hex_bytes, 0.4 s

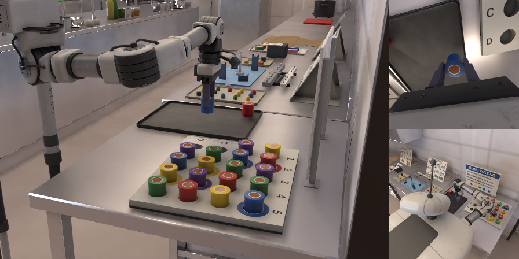R 49 378 1299, -1 100 0, -30 0 -95, 42. Base. Camera 487, 1 34 94, 100 -2 0

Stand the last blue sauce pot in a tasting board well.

A26C3580080C7FB7FEB6A800800800
